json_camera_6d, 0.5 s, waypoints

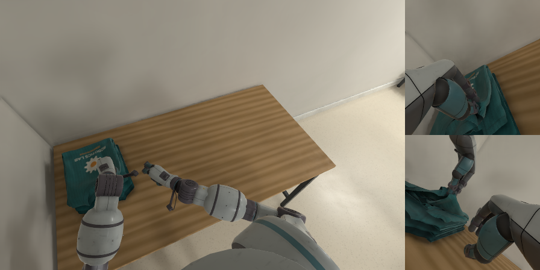R -267 201 1062, -55 11 82, -59 -75 -29, 31, tips 21 32 153, 30 83 154, 6 83 154. L -425 177 989, -17 42 89, 59 77 -25, 0, tips 22 -47 154, 30 -66 156, 5 -60 153. Base. Camera 1080, 3 -59 -81
{"right": {"position": [-0.267, 0.201, 1.062], "rotation": [-0.588, 0.647, -0.486, -0.589, -0.754, -0.291], "gripper": 0.031, "thumb": [0.021, 0.032, 0.153], "index": [0.030, 0.083, 0.154], "middle": [0.006, 0.083, 0.154]}, "left": {"position": [-0.425, 0.177, 0.989], "rotation": [0.789, -0.481, 0.381, 0.590, 0.767, -0.253], "gripper": 0.000, "thumb": [0.022, -0.047, 0.154], "index": [0.030, -0.066, 0.156], "middle": [0.005, -0.060, 0.153]}, "base": [0.000, 0.000, 0.000]}

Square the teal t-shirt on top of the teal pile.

{"right": {"position": [-0.267, 0.201, 1.062], "rotation": [-0.588, 0.647, -0.486, -0.589, -0.754, -0.291], "gripper": 0.030, "thumb": [0.021, 0.033, 0.153], "index": [0.029, 0.083, 0.154], "middle": [0.006, 0.083, 0.154]}, "left": {"position": [-0.409, 0.203, 1.018], "rotation": [0.777, -0.493, 0.392, 0.603, 0.762, -0.237], "gripper": 0.000, "thumb": [0.026, -0.083, 0.138], "index": [0.029, -0.041, 0.144], "middle": [0.007, -0.051, 0.148]}, "base": [0.000, 0.000, 0.000]}
